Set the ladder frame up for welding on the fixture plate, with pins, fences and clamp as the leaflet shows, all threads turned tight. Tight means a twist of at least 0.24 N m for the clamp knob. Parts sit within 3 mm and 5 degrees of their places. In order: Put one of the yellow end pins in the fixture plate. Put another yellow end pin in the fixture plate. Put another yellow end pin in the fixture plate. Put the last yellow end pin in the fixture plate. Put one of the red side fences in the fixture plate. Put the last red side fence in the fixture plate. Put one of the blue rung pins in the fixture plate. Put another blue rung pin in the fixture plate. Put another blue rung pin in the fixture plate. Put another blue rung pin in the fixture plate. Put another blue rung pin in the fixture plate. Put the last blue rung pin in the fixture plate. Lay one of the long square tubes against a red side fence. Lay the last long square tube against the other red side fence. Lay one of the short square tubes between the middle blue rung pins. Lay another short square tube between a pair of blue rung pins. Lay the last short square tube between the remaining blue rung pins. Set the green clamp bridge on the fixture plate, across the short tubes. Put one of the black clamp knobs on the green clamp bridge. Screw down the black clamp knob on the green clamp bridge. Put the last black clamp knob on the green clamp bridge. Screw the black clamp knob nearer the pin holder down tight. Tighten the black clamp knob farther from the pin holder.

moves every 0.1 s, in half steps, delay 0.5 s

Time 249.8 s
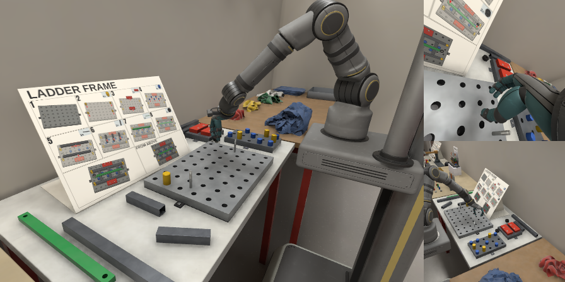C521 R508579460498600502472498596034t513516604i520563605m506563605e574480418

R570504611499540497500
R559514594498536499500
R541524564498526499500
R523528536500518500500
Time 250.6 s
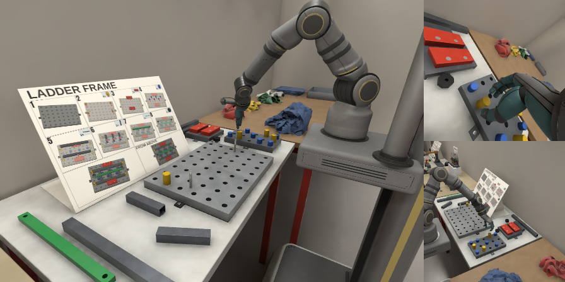C521 R533580499500600500521500598034t513516604i520563605m506563605e572479433

R500500500
hold
hold
R500508500
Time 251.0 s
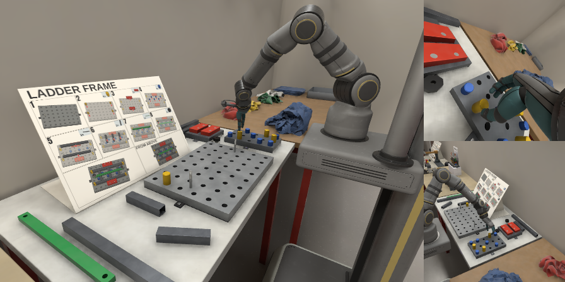C521 R535584502500600500526500597034t513516604i520563605m506563605e569482435

R500516500
R500532500
R500540500
R499540502
R499530502
R499518502
hold
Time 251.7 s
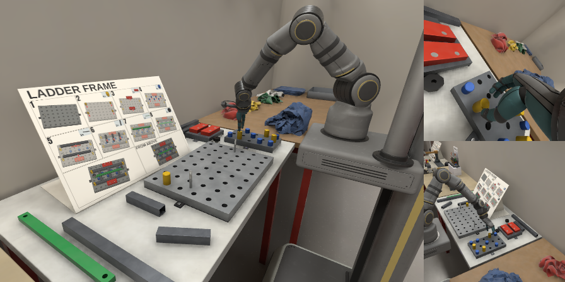C521 R535585502500600500526500597034t513516604i520563605m506563605e568482435

hold
Rt500502500i500499500m500498500
Rt500508500i500493500m500492500
Rt500511500i500489500m500488500
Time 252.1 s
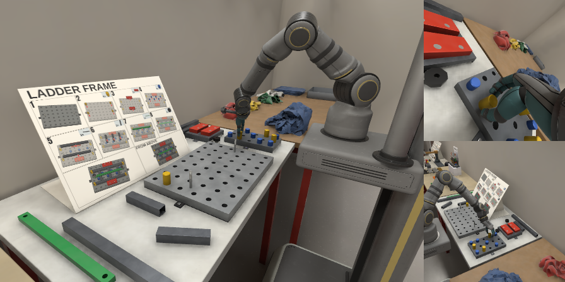C521 R534591502500600500526500597034t513516604i520563605m506563605e564487435

Rt500511500m500488500
Ri499494501m500495500
Rt500499500i499501500m500498499
Rt500506498i499499499m499496497
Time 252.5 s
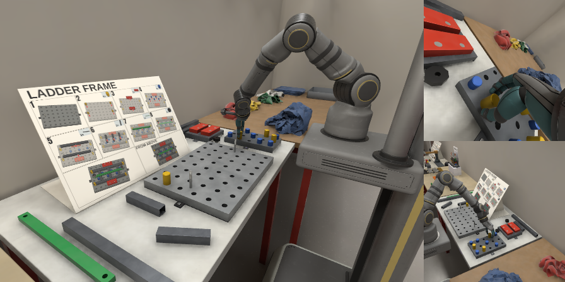C521 R534592502500600500526500597033t513517604i520562605m506562605e564487435

Rt501512496i499496498m499493497
R502498501t501517495i499493498m499491497
R502486501
R502470501i499493498m500491496
R499448502
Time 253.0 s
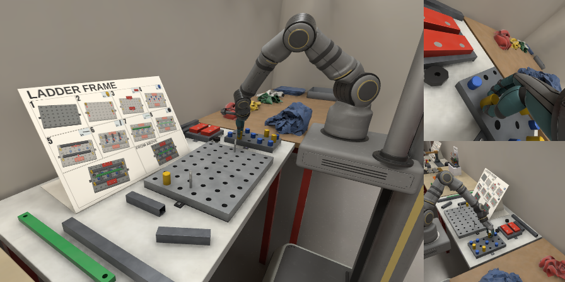C521 R534592502500600500526500597019t513523605i520554606m506554606e564487435

R498434499500498500500t500510497i499496499m500493497
R486434486500490500500t500511497
R474448467500480500500t500513496i499495499m500492497
R451470442500468500500t501515496i499494499m500491497
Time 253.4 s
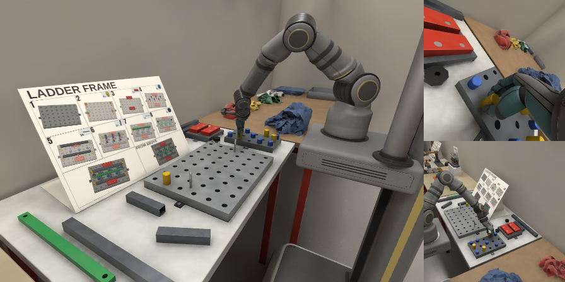C521 R535592502500600500526500597017t513524604i520553605m505554606e564487435

R433488422500460500500t501516495i499493498
R421498407500454500500
R418504404500452500500
R427510414500454500500
